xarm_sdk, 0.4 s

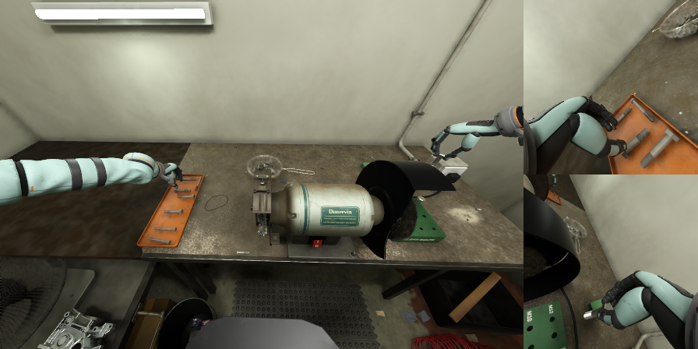R 510 -485 261, 3 -1 -100, 86 51 2, 10, tips 13 28 104, 18 48 104, 4 53 106. L 572 346 66, 10 -1 -100, -100 -1 -10, 25, tips 12 -20 105, 18 -58 106, 4 -58 106. Base. Head 2 40. Camera 103 3 551, 73 2 -68, 3 -100 0
right.set_servo_cartesian([510.5, -485.0, 260.8, 178.6, 1.4, 120.8])
right.set_gripper_position(106)
right.move_thumb(13.3, 27.8, 104.2)
right.move_index(18.3, 48.0, 104.5)
right.move_middle(3.7, 53.0, 105.7)
left.set_servo_cartesian([571.9, 346.3, 65.9, -174.3, -0.6, -89.6])
left.set_gripper_position(264)
left.move_thumb(12.2, -20.4, 104.8)
left.move_index(18.0, -58.4, 105.7)
left.move_middle(3.8, -57.6, 105.8)
base.move(0.0, 0.0, 0.0)
head.move(1.7, 40.1)

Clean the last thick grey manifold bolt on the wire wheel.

right.set_servo_cartesian([504.3, -496.7, 164.0, 178.9, 1.9, 121.1])
right.set_gripper_position(5)
right.move_thumb(13.6, 39.9, 100.2)
right.move_index(17.7, 44.2, 103.1)
right.move_middle(3.9, 44.8, 102.5)
left.set_servo_cartesian([572.1, 346.5, 65.7, -174.3, -0.6, -89.6])
left.set_gripper_position(270)
left.move_thumb(12.3, -20.3, 104.8)
left.move_middle(3.7, -57.6, 105.8)
base.move(0.0, 0.2, 0.0)
